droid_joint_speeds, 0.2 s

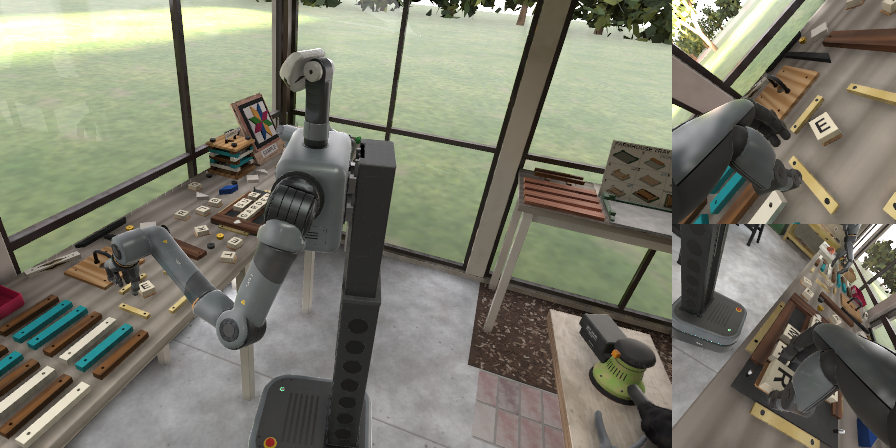R joints -27 63 30 73 102 -98 -108, 233 -646 917, -2 -1 -100, 29 96 -2, 35, tips 16 20 124, 26 71 125, 6 71 125, -14 43 56. L joints 13 24 -24 111 29 -74 0, 551 120 935, 0 0 -100, -81 59 0, 45, tips 17 -16 124, 26 -77 125, 6 -78 125, -13 -40 67. Torso joints 747. Base. Camera -53 1026 1744, 3 -86 -51, -99 -8 8

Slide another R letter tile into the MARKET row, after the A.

[0.20, -0.03, -0.13, -0.26, 0.01, -0.05, -0.16, 0.79, 0.000, 0.000, 0.000, 0.000, 0.000, 0.000, 0.000, 0.000, 0.000, 0.000, 0.000, 0.000, 0.01, 0.00, 0.00, -0.01, 0.00, 0.00, 0.00, 0.53, 0.000, 0.000, 0.000, 0.000, 0.000, 0.000, 0.000, 0.000, 0.000, 0.000, 0.000, 0.000, 0.000, 0.000, 0.000, 0.00]
